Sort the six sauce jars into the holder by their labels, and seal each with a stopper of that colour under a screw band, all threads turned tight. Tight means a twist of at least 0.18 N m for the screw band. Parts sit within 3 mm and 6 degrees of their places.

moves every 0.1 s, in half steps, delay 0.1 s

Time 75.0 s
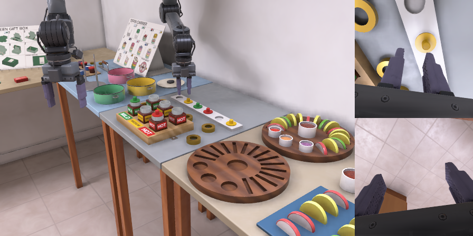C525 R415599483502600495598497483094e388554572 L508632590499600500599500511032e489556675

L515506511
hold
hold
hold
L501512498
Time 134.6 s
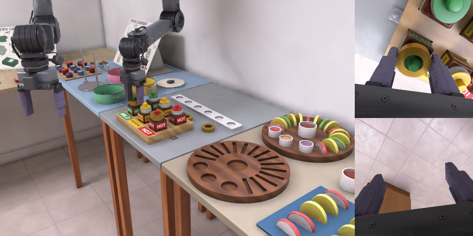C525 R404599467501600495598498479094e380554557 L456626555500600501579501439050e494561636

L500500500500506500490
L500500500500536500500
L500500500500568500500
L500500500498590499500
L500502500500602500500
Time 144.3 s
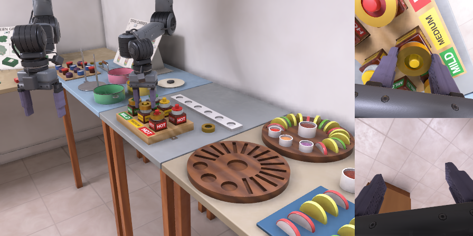C525 R404599467501600495598498479094e380554557 L468625537500600501401500516050e484560617

L502506501500568500500
L502506501500590500500
L502506501500602500500
L499506502500606500500
L499506502500608500500
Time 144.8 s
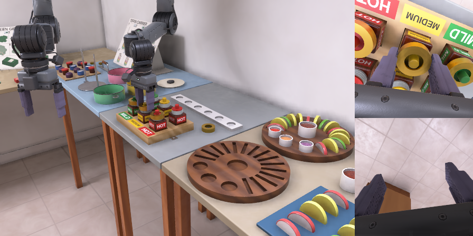C525 R404599467502600495598497479094e380554557 L468625537500600500446500584049e487561621

L499506502500610500500
L499506502500610500500
L500506503500608500500
L500506503500608500500
L500506503500610500500
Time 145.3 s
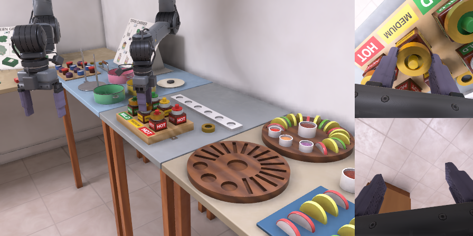C525 R404599467501600495598497479094e380554557 L468625537500600500544500590049e489561625

L499506502500610500500
L499506502500608500500
L500504503500608500500
L500504503502608501500
L500504503502608501500
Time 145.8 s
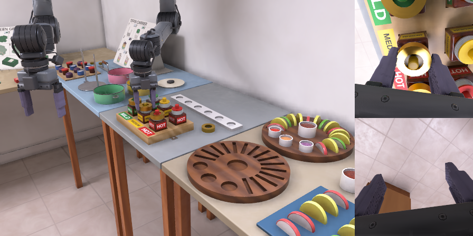C525 R404599467501600495598498479094e380554557 L468625537500600500600500508049e490561624

L500504503500610500500
L500504503500610500500
L500504503500608500500
L500504503500608500500
L500504503500610500500
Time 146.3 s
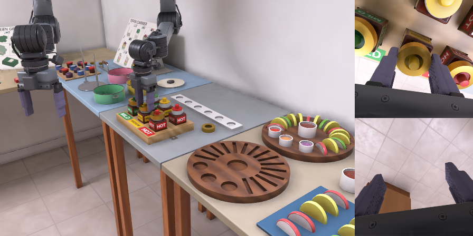C525 R404599467501600495598497479094e380554557 L468625537500600500558500419049e491561621

L500504503500610500500
L500504503501608498500e510496463
L500504503501608498500
L500504503502608501500e510496475
L500504503500608500500e508496489
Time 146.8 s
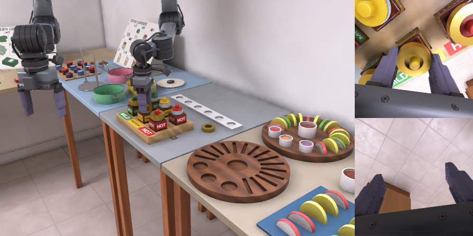C525 R404599467501600495598497479094e380554557 L468626537500600500460500408049e493560613

L500504503500610500500e506498495
L500504503500610500500e503500500
L500504503500608500500e504500501
L500504503500608500500e503500500
L500504503500608500500e504500501
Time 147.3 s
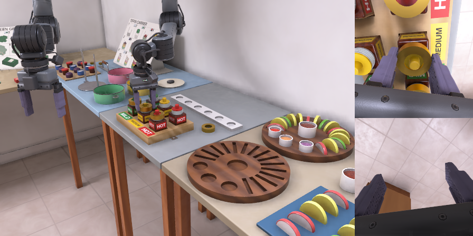C525 R404599467501600495598497479094e380554557 L468626537500600500401500488049e493560612

L500504503500606500500e503500502
L500504503500598500500e503500502
L500504503500582500512
L500502503500548500500
hold
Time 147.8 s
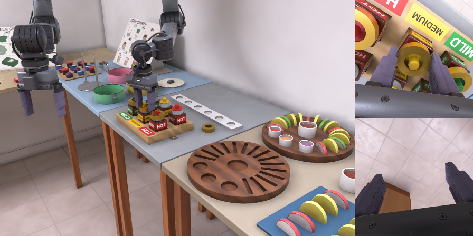C525 R404599467501600495598497479094e380554557 L468626537500600500421500561049e494560611

hold
hold
L501500498
L501500498500496500500
L501500498500468500500
